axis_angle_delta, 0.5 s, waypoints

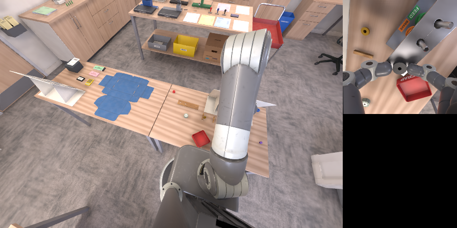R 433 -99 916, 0 0 -100, -96 -27 1, 25, tips 0 -26 157, 30 119 162, 0 22 159, -30 119 161. Base. Camera 2 178 1721, 45 15 -88, 31 -95 0

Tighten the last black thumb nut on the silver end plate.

position: -0.1 0.0 0.0; rotation: 0.00 0.00 -1.00 30.1; gripper: 0.5; thumb: 0.0 1.0 -0.4; index: 0.0 0.0 0.1; middle: 0.0 -1.3 -0.6; ring: 0.0 -0.2 0.3
base: 0.0 0.0 0.0
